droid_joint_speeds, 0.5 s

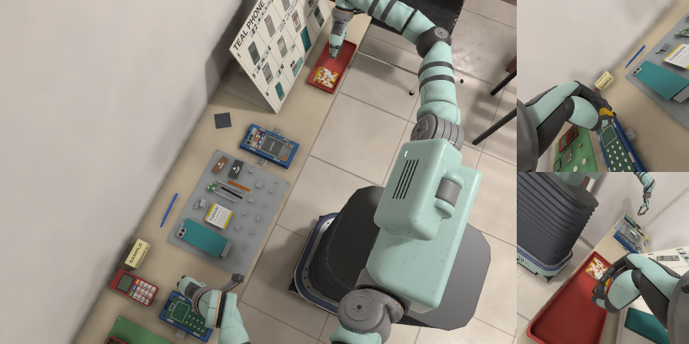R joints 30 81 -14 70 165 -126 -45, 412 -495 42, -13 5 -99, 4 100 5, 0, tips 15 30 90, 15 47 91, 5 37 53. L joints 70 104 -57 127 91 -65 71, 474 336 121, 0 0 -100, -100 1 0, 5, tips 12 -30 104, 19 -49 106, 4 -47 105. Torso joints 194. Base. Camera 309 306 1257, 13 -26 -96, -91 -42 0

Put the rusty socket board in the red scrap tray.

[-0.01, -0.18, 0.02, -0.19, -0.18, -0.03, -0.15, 1.00, 0.000, 0.000, 0.000, 0.000, 0.000, 0.000, 0.000, 0.000, 0.000, 0.00, 0.00, 0.00, 0.00, -0.01, 0.00, 0.00, 1.00, 0.000, 0.000, 0.000, 0.000, 0.000, 0.000, 0.000, 0.000, 0.000, 0.001, 0.000, 0.000, 0.000]
